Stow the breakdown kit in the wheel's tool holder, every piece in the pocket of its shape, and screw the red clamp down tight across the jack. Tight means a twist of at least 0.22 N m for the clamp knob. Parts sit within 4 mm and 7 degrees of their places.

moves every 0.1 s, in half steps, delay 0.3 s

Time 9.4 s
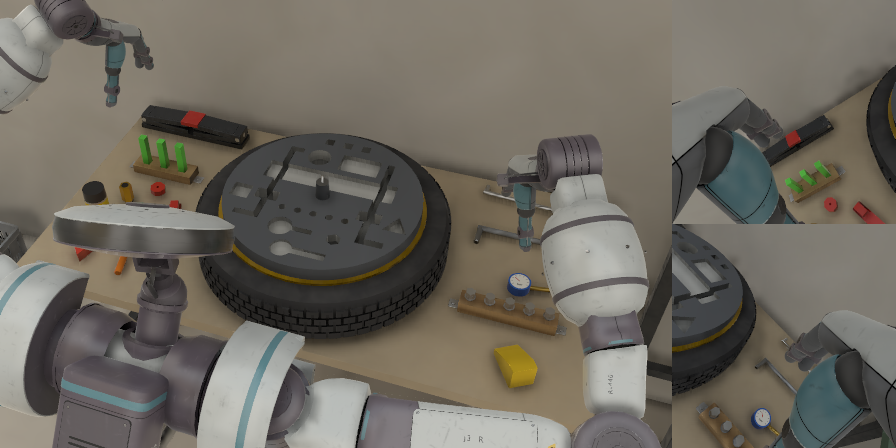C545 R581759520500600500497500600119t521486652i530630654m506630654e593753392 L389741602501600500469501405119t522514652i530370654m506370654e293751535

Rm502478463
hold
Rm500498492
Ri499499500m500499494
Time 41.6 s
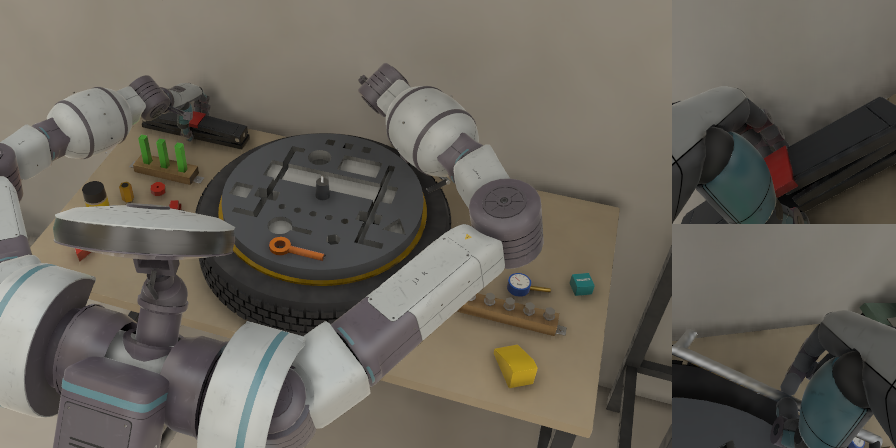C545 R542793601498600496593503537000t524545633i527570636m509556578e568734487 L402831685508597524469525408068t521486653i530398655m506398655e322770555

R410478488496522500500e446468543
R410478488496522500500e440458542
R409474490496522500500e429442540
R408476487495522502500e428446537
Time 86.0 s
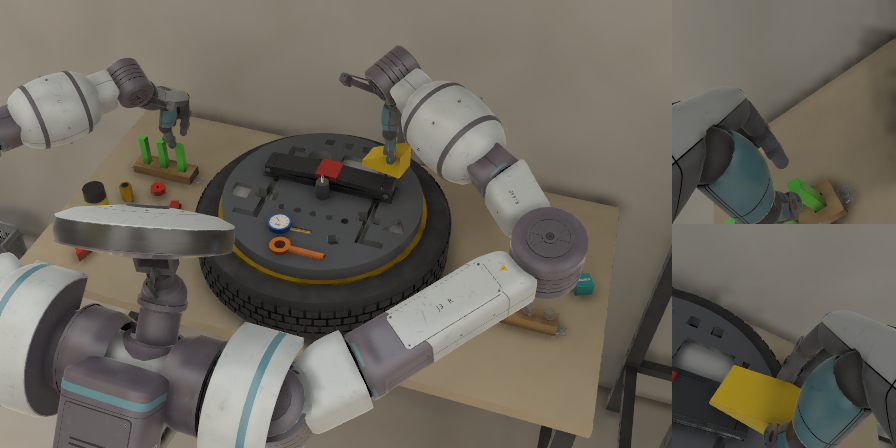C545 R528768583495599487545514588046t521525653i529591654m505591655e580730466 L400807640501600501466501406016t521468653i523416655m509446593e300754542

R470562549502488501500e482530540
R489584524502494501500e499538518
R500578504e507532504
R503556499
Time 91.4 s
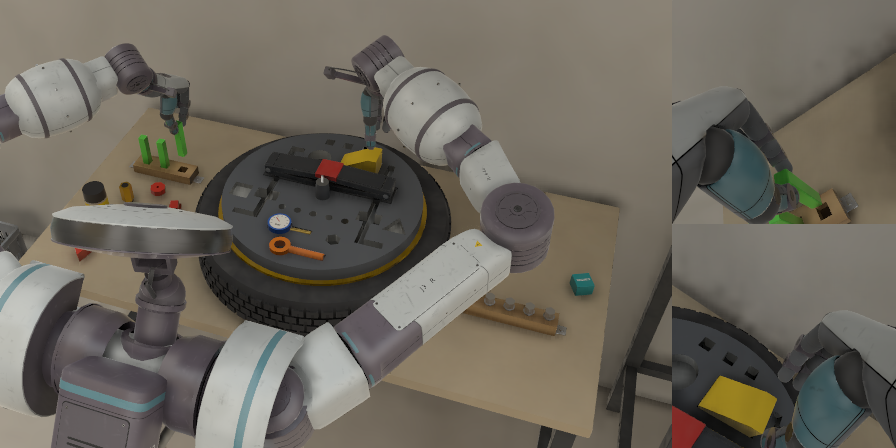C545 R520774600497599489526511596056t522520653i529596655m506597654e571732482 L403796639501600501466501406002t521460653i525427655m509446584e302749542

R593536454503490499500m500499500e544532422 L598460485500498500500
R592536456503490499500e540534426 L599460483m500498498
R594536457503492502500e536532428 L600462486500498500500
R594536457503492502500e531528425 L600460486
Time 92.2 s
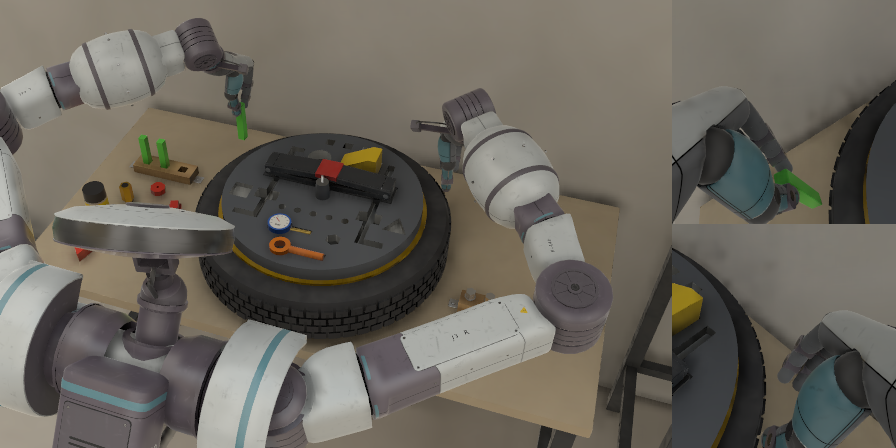C545 R560789582498600493513507599054t522521653i529595655m506596654e589744451 L444778633501600500467500406003t521460653i525427655m509444579e329738557

R594536457503492499500e512518442 L604470483t504483495e591470515
R595536455503490499500e511518444 L604474483501498498500e591482515
R593534454503490499500e509518448 L603474485501498498500e593484511
R590538455503490499500e506520453 L600490486e591486506
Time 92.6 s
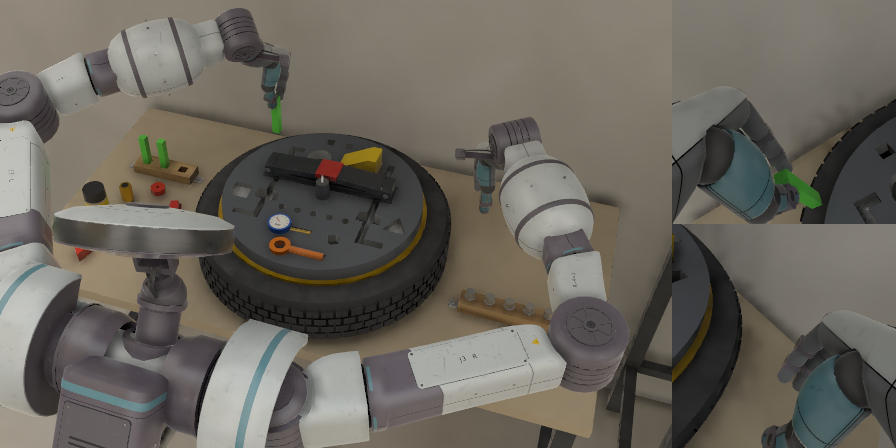C545 R579796573499600495506505600054t522521653i529595655m506596654e593751438 L465771630500600500468501405003t521460653i525427655m509444579e347732561

R594534457503490499500e506516457 L597502486e589488505
R594536457503492499500e504516465 L570522489
R592536456503492499500e503516467 L536538493
R592536456503490499500e502514476 L508538498
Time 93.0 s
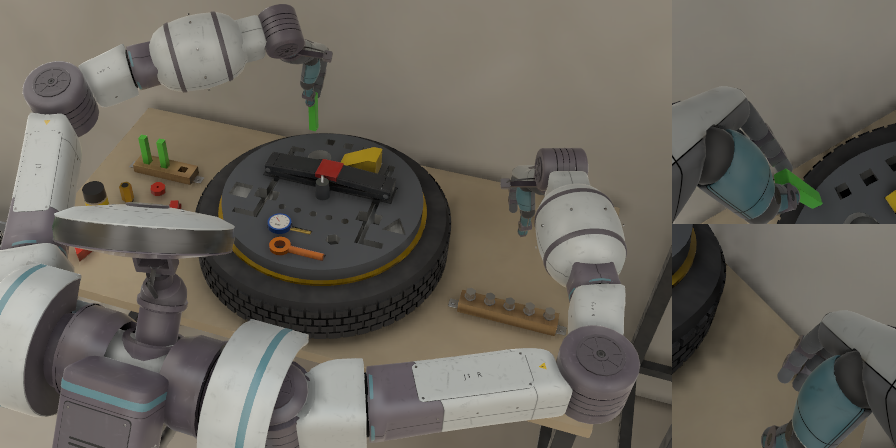C545 R599803563500600497499503600054t522521653i529595655m506596654e595754427 L487767626501600500469501405003t521460653i525427655m509444579e366729564

R591532457503490499500
R585540459503492499500
R577556461503492499500
R557562473 L500500500
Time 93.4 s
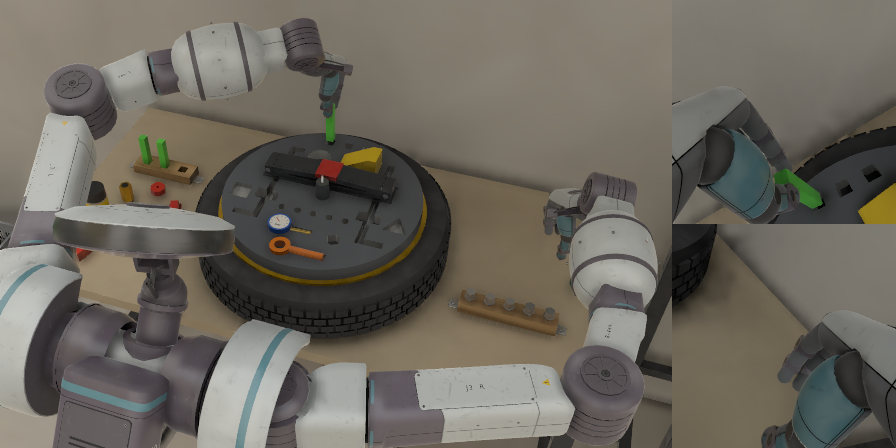C545 R619811554500600499491501600054t522521653i529595655m506596654e595758420 L494773625500600501469501405003t521460653i525427655m509444579e375730564

R530558487501498498500
R508538498
R500516500
hold
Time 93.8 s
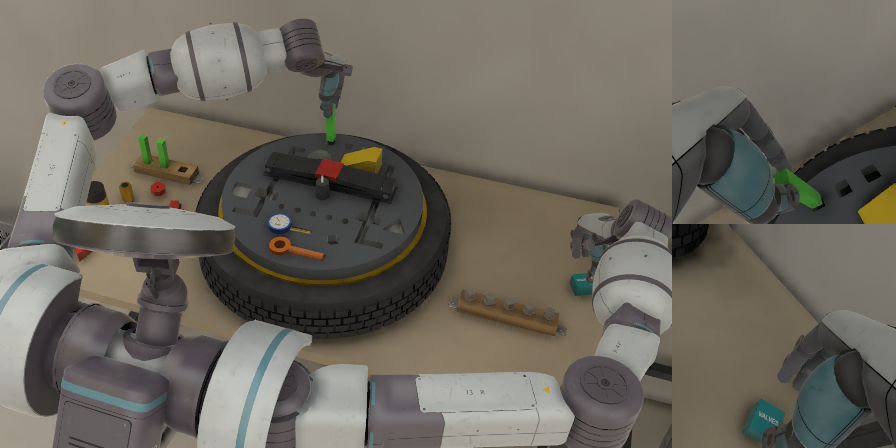C545 R633822547500600501487499599054t522521653i529595655m506596654e595762418 L494773625501600501469501405003t521460653i525427655m509444578e374731565

hold
Lt505483495i502516495
R497504501 L502504501500498500500
R496506500499500502500 L501508503499496502500
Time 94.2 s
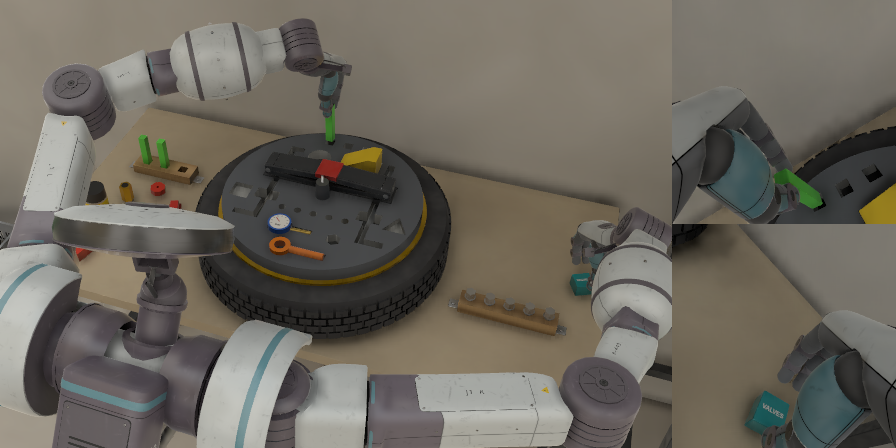C545 R633826547501600501487499599054t522521653i529595655m506596654e595763418 L494773625501600501469501405003t521460653i525427655m509444578e374731565

R497510498 L501512503499496502500
R499510497 L502512501
R501510498 L500512500500498500500
R500510500 L500510500
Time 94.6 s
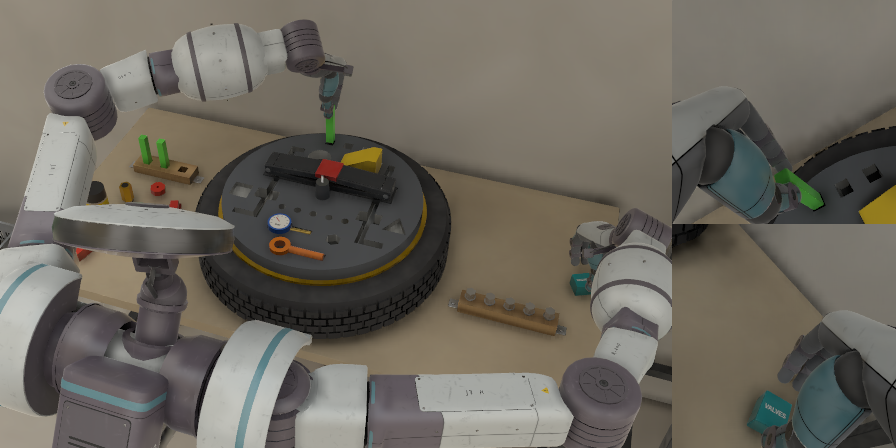C545 R633826547500600500487500599054t522521653i529595655m506596654e595763418 L494774626500600500471500404004t523460653i524427655m509444578e375731565

R500510500 L500510500
R500512500e500496500 L500512500
R500512500 L500512500
R500510500 L500512500
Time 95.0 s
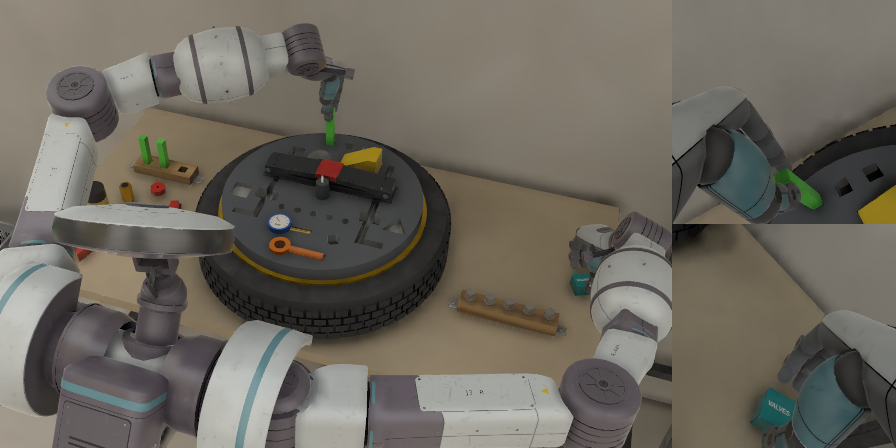C545 R633829547500600500487500599054t522521653i529595655m506596654e595764418 L494776626500600500472500404004t523460653i524427655m509444578e375732565

R500510500 L500510500
R500510500 L500512500t502483495
R500508500 L500512500
L500512500
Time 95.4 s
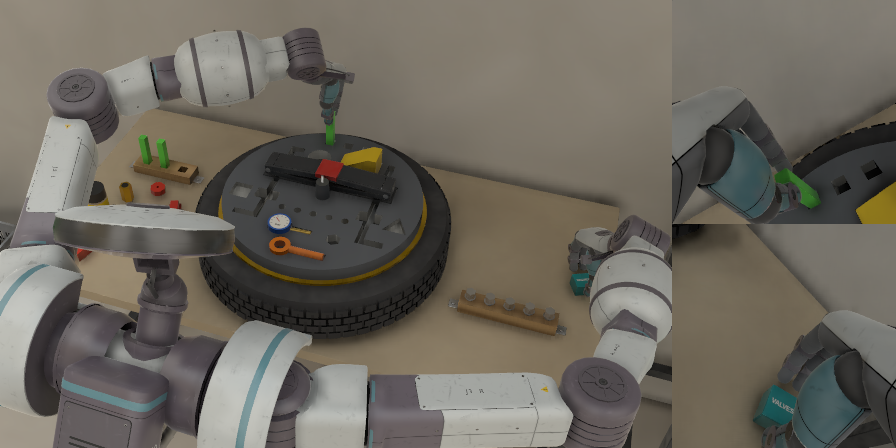C545 R633831547500600500487500599054t522521653i529595655m506596654e596764419 L494779626500600500472500404004t523460653i524427655m509444578e375733565

L498512499
L498512499
L500508500
hold
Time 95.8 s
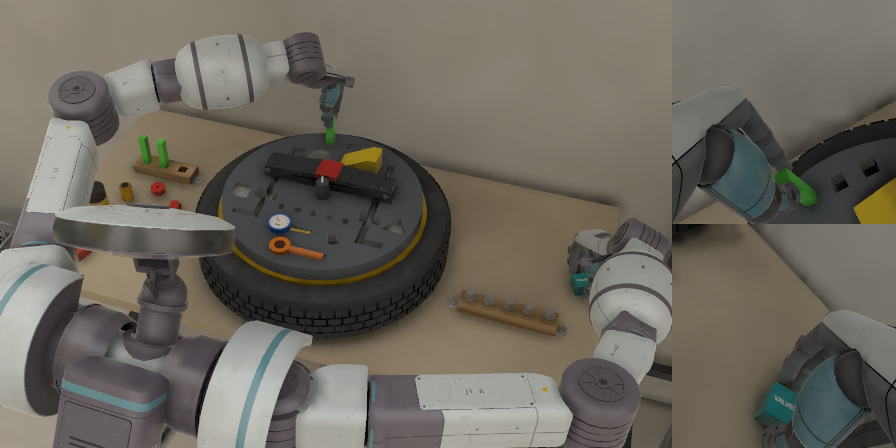C545 R633832547500600500487500599054t522521653i529595655m506596654e595764419 L494781626500600500472500404003t523460653i524427655m509444578e375735566

hold
Rt500502500i500497500m500498500 Lt501489497i501511496
Rt500505500i500495500m500495500 Lt500497499i500503499
Lt500501500i500499500
Rt500505500i500495500m500495500
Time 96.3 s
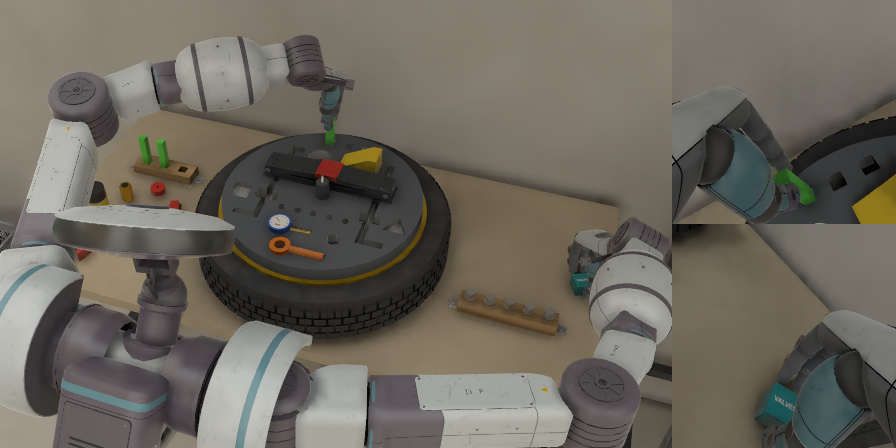C545 R633832547500600500487500599054t522521653i529595655m506596654e595764419 L494783626500600500472501404003t522460653i524427655m509444578e375736566

Rt500504500i500495500m500496500 Lt500501500i500499500
Rt500504500i500495500m500496500 Li500499500
Rt500504500i500495500m500496500 Lt501504500i500496500
Rt499500500i501500500m500496500 Lt500507500i499492499m500501505
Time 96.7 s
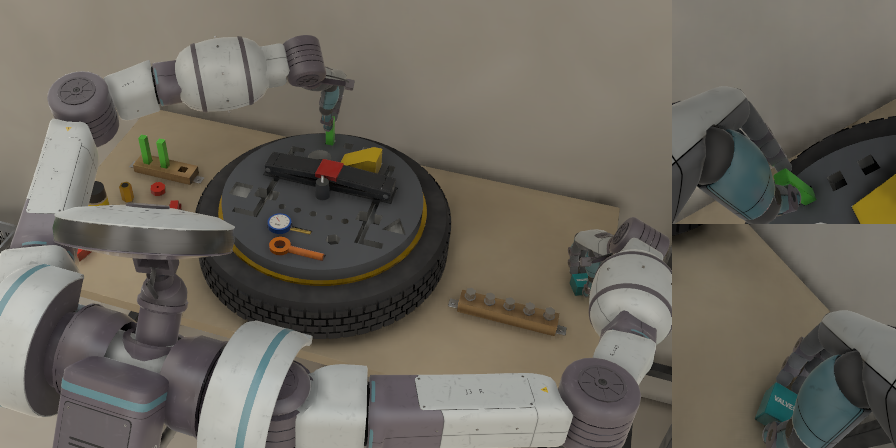C545 R633832547500600500487500599042t522526653i529589655m506590654e595764419 L494783626500600500472500404006t522461653i524425655m509444578e375736566

Rt500499500m500495500 Lt500505500i499494499
Rt500509498i500494498m500499499 Lt499502500i499497500m500501509
Rt502522495i499486497m500496498 Lt500498500m500500504
Rt503533490i499480494m500493497 Lm500500503
